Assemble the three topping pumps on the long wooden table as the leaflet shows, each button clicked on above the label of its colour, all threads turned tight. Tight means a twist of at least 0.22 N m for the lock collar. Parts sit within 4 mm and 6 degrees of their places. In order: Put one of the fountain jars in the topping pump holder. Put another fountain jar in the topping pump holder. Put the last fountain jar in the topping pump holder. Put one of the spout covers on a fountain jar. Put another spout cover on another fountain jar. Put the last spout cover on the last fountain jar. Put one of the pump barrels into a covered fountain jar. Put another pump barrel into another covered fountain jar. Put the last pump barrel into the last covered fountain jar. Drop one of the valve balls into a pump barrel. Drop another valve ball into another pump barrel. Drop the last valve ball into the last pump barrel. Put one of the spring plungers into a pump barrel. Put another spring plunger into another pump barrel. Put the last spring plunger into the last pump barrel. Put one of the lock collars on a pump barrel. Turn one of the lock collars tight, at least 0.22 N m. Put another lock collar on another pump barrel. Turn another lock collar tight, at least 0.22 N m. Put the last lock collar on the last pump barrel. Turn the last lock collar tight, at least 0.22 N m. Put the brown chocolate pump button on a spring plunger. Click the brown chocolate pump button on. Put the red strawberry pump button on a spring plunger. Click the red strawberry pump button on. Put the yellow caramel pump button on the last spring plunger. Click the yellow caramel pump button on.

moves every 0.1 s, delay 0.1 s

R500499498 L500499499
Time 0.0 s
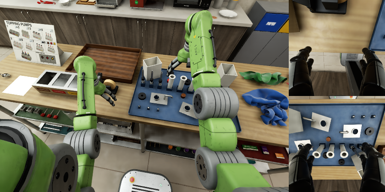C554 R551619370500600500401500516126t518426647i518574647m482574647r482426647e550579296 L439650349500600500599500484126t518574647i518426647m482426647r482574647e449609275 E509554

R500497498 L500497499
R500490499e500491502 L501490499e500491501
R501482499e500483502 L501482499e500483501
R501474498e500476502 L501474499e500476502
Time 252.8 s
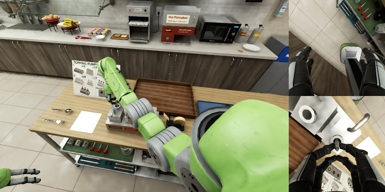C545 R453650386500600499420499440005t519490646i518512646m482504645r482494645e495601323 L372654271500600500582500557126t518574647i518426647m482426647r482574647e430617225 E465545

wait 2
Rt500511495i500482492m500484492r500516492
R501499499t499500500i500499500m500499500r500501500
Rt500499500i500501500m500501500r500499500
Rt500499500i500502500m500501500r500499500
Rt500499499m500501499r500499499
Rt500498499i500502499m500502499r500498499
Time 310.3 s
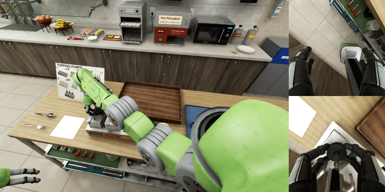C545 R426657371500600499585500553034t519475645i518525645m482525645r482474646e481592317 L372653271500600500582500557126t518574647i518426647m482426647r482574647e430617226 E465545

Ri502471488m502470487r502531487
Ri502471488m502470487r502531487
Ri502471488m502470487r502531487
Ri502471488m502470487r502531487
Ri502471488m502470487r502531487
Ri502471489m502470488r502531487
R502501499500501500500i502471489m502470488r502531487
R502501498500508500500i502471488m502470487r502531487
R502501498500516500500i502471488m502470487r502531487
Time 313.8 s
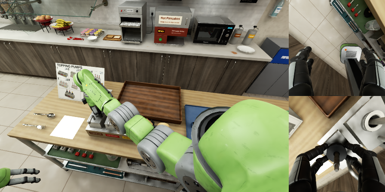C545 R427658371500600500564500423044t519470646i518530646m482529646r482470646e482600316 L372653271500600500582500557126t518574647i518426647m482426647r482574647e430617226 E465545

Rt499500500i500501500m500501500
R502492499t499499500i500501500m500502500r500499500
R501484499m500502501r500499501
R501480499t500499501i500501501
R502482499t500499501i500501501
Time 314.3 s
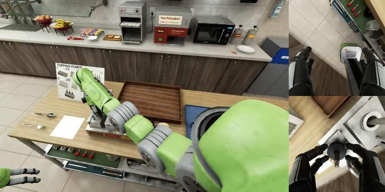C545 R426654371499600500564501423045t518469646i518531646m482531646r482469646e482598316 L372653271500600500582500557126t518574647i518426647m482426647r482574647e430617226 E465545

R502489498
R502495499
hold
hold
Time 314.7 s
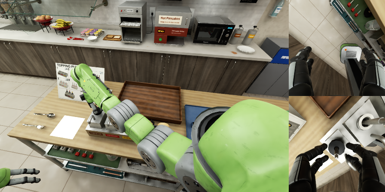C545 R426650371499600500564500423047t518468647i518532647m482532647r482468646e482597317 L372653271500600500582500557126t518574647i518426647m482426647r482574647e430617226 E465545

R501500499500490500500t500502500i500497500m500497500r500502500
R501500499500478500500t500508500i500492500m500492500r500507500
R502500499500465500500t500512500i500488500m500488500r500512500
R502500499500456500500t500512500i500488500m500488500r500512500
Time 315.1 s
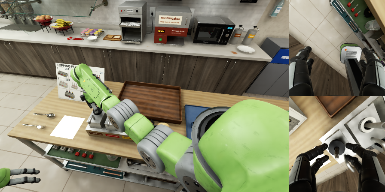C545 R426651371500600500578500437038t518473647i518527647m482527647r482472646e481595317 L372653271500600500582500557126t518574647i518426647m482426647r482574647e430617226 E465545

R502500499500451500500t500505500i500496500m500492500
R501500499500450500500t500507498i500490497m500490497r500509498
R502501499500449501500t500502500i500497500m500498500r500501500
R502501499500449501500t500503499i500495499m500495499r500504499
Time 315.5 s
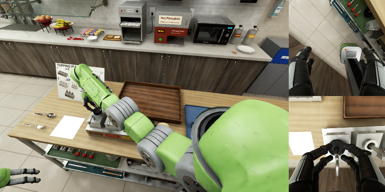C545 R426651371500600499600500502017t518484646i518516646m482515646r482484646e481592317 L372653271500600500582500557126t518574647i518426647m482426647r482574647e430617226 E465545

R502501499500450500500t500510496i500485494m500485494r500515494
R501500499500450500500t500501500i500499500m500499500r500501500
R501501499500449500500t500506498i500491497m500491497r500508497
R502501499500451501500t500495503i500508504m500508504r500493504
